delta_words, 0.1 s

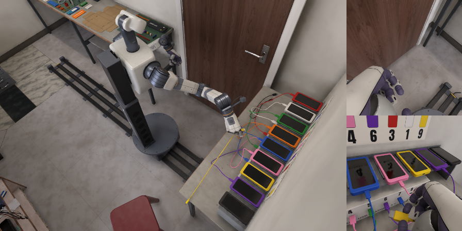R 273 1138 604, 45 89 2, 4 0 -100, 5, tips 17 33 106, 19 60 108, 7 45 65, -10 42 58, -21 41 52. L -114 1263 1285, -14 74 -66, -81 -46 -35, 14, tips 17 -26 106, 17 -67 108, 7 -43 74, -10 -40 66, -21 -39 60. Base. Camera 2104, -9 84 54, 99 10 0

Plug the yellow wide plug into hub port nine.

R right 13 up 3 away 17 ccw 2 close 5t500502499i500496498m500500499r500500500l500500500 L away 1 open 1t500501501i500500500m500500500r500500500l501500499 B500500500
